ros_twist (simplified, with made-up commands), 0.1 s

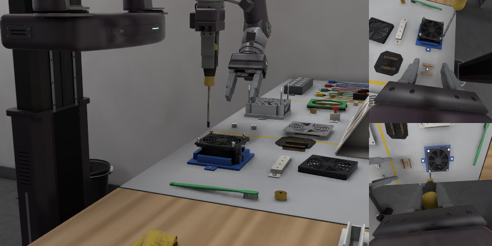R 337 -13 1043, 0 0 -100, 12 -99 0, 30. L 372 128 942, 1 -67 -74, -100 0 -1, 55. Base. Camera 731 -1068 1163, -39 89 -23, 92 40 0

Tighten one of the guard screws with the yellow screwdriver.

right_twist: {linear: {x: 0.004, y: 0.007, z: 0.004}, angular: {x: 0.00, y: -0.05, z: 0.10}}
right_gripper: {position: 0.000}
left_twist: {linear: {x: 0.000, y: 0.000, z: 0.000}, angular: {x: 0.00, y: 0.00, z: 0.00}}
left_gripper: {position: 0.055}
cmd_vel: {linear: {x: 0.000, y: 0.000}, angular: {z: 0.00}}
